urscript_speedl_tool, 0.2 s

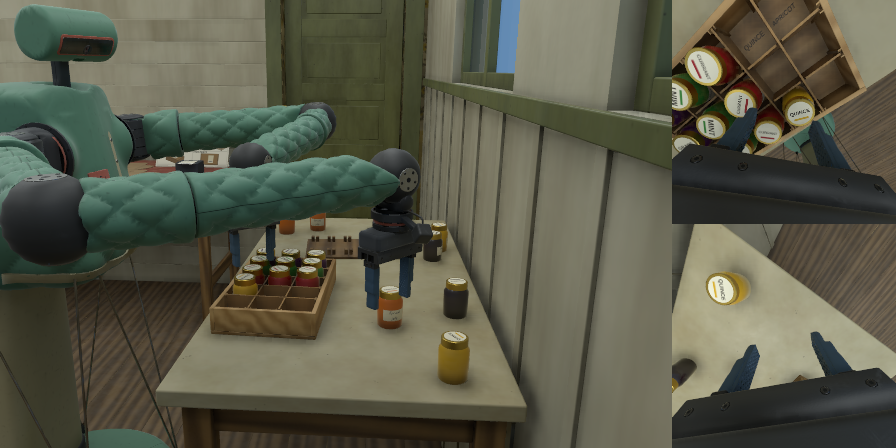R 93 374 925, 0 100 1, -74 0 -67, 70. L -179 400 1205, 0 100 -1, -83 0 -56, 70. Base. Camera 526, 0 26 97, 100 0 0

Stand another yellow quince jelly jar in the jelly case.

speedl(in_tool([0.148, -0.150, 0.058, 0.00, 0.00, 0.00]), a=5) # right
rq_move(93) # right
speedl(in_tool([-0.038, -0.214, -0.021, 0.00, 0.00, 0.71]), a=5) # left
rq_move(92) # left
set_base([0.000, 0.000, 0.00])
